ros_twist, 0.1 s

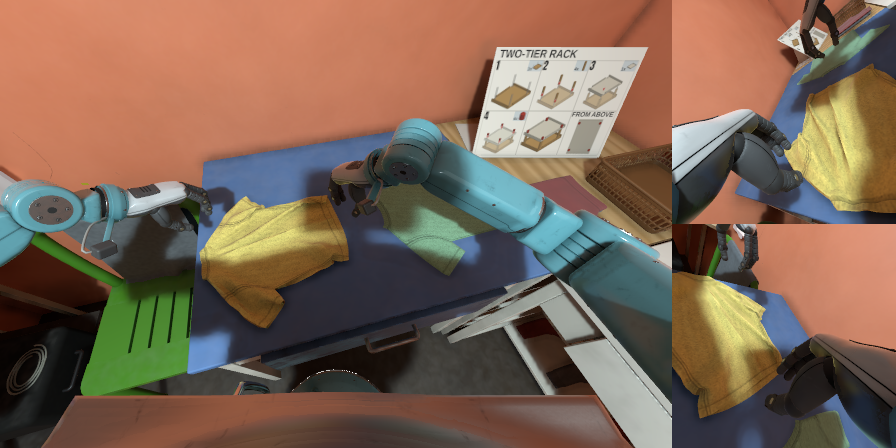R 497 -25 900, -1 0 -100, 74 67 -1, 34, tips 15 22 124, 21 71 126, 4 72 126. L 475 309 883, 16 -15 -98, -75 62 -22, 34, tips 15 -22 124, 21 -72 125, 5 -71 125. Base. Head 0 55. Camera 154 0 1316, 57 0 -82, 0 -100 0

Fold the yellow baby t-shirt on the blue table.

right_twist: {linear: {x: 0.104, y: 0.025, z: -0.009}, angular: {x: -0.09, y: -0.04, z: -0.28}}
right_gripper: {position: 0.034}
right_thumb: {thumb_x: 0.000, thumb_y: 0.000, thumb_z: 0.000}
right_index: {index_x: 0.000, index_y: 0.000, index_z: 0.000}
right_middle: {middle_x: 0.000, middle_y: 0.000, middle_z: 0.000}
left_twist: {linear: {x: 0.103, y: -0.028, z: -0.007}, angular: {x: 0.10, y: 0.20, z: 0.63}}
left_gripper: {position: 0.035}
left_thumb: {thumb_x: 0.000, thumb_y: 0.000, thumb_z: 0.000}
left_index: {index_x: 0.000, index_y: 0.000, index_z: 0.000}
left_middle: {middle_x: 0.000, middle_y: 0.000, middle_z: 0.000}
cmd_vel: {linear: {x: 0.000, y: 0.000}, angular: {z: 0.00}}
head: {pan: 0.00, tilt: 0.00}
